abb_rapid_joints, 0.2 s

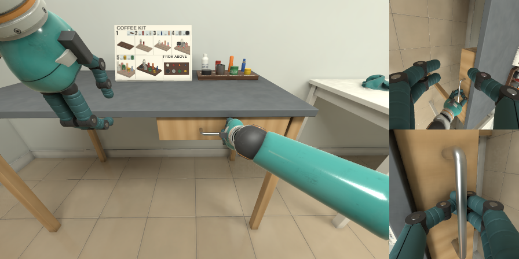R joints 40 15 -35 66 -24 -39 -116, 666 -116 769, 90 2 -43, -44 0 -90, 0, tips 0 0 142, 12 2 143, -12 2 144. L joints 119 59 -122 132 -132 58 116, 452 165 956, 59 1 -81, 81 1 59, 41, tips 0 29 145, 12 -29 147, -12 -28 147. Torso joints 483. Base. Head 0 32. Camera 195 0 1061, 85 0 -52, 0 -100 0
T_ROB_R: MoveAbsJ [40.1,14.5,-35.3,66.5,-24.2,-39.2,-115.6], vmax, fine, tool0;
T_ROB_R: g_MoveTo 0.0;
T_ROB_R: Set_thumb [0.0,0.0,141.6];
T_ROB_R: Set_index [11.5,2.3,143.4];
T_ROB_R: Set_middle [-11.5,2.5,143.5];
T_ROB_L: MoveAbsJ [119.4,59.2,-121.9,132.5,-132.3,57.9,115.5], vmax, fine, tool0;
T_ROB_L: g_MoveTo 40.7;
T_ROB_L: Set_thumb [0.0,29.3,145.4];
T_ROB_L: Set_index [11.5,-28.5,146.5];
T_ROB_L: Set_middle [-11.5,-28.5,146.6];
Set_torso [482.9];
Set_base [0.0,0.0,0.0];
Set_head [0.1,31.6];

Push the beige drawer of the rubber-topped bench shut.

T_ROB_R: MoveAbsJ [42.1,13.6,-34.9,62.2,-25.0,-36.9,-114.5], vmax, fine, tool0;
T_ROB_R: Set_thumb [0.0,13.9,133.1];
T_ROB_R: Set_index [11.5,-10.2,137.3];
T_ROB_R: Set_middle [-11.5,-10.0,137.6];
T_ROB_L: MoveAbsJ [119.1,59.0,-122.0,131.8,-132.1,57.4,115.1], vmax, fine, tool0;
T_ROB_L: g_MoveTo 41.0;
T_ROB_L: Set_thumb [0.0,28.6,145.4];
T_ROB_L: Set_index [11.5,-28.7,146.5];
T_ROB_L: Set_middle [-11.5,-28.7,146.6];
Set_base [0.1,0.0,0.0];
